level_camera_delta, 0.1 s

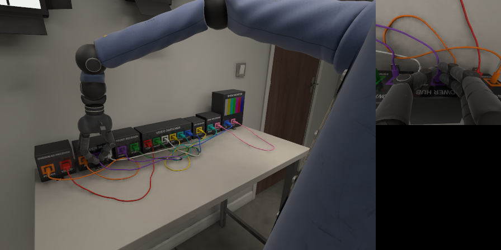R -340 363 682, -11 99 6, -81 -6 -58, 2, tips 0 -13 176, 15 9 178, -15 14 178. Base. Camera 423, 0 33 95, 100 0 0

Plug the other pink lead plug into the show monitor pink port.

R500500500500500500498t500525486i500482490m500481491 B500500500
